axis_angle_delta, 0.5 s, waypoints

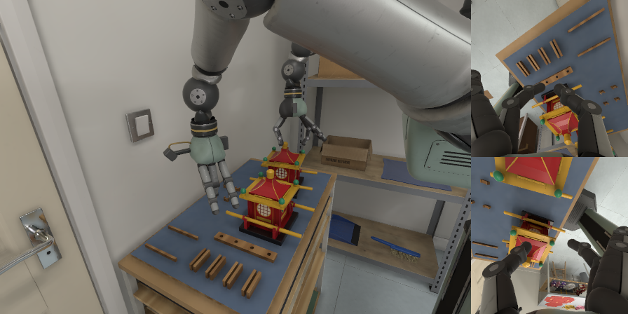R 433 -115 271, -8 13 -99, -91 -42 2, 60, tips 0 -39 145, 23 100 132, 0 38 146, -23 101 131. L 519 257 250, 0 0 -100, 82 -57 0, 13, tips 0 16 145, 23 -102 129, 0 -15 147, -23 -102 129. Base. Camera 188 670 556, 48 -79 -39, -86 -51 -5

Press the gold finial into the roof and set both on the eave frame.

right position: -1.4 -7.8 -1.8; rotation: -0.83 -0.55 0.00 9.0; gripper: 6.0; thumb: 0.0 0.0 0.0; index: 0.0 0.3 -0.2; middle: 0.0 0.0 0.0; ring: 0.0 0.2 -0.2
left position: 0.1 0.0 0.1; rotation: -0.93 -0.28 0.24 0.3; gripper: 1.4; thumb: 0.0 0.0 0.0; index: 0.0 0.0 0.0; middle: 0.0 0.0 0.0; ring: 0.0 0.0 0.0
base: 0.0 0.0 0.0
